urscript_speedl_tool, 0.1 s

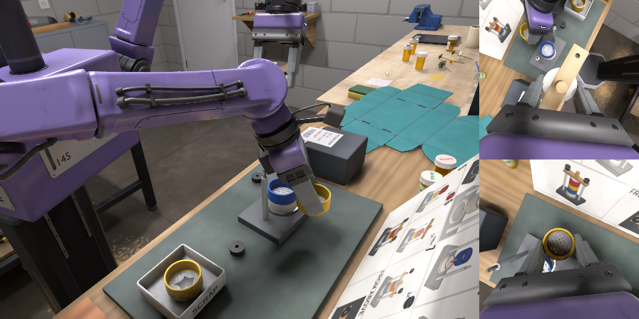R 101 357 437, 41 91 -3, -6 0 -100, 57. L 55 214 622, -16 91 -38, -92 0 38, 57. Base. Camera 457, -3 54 84, 100 6 0

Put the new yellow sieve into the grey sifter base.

speedl(in_tool([-0.007, -0.075, -0.111, 0.23, 0.01, -0.59]), a=5) # right
rq_move(117) # right
speedl(in_tool([0.000, 0.000, 0.000, 0.00, 0.00, 0.00]), a=5) # left
rq_move(122) # left
set_base([0.000, 0.000, 0.00])
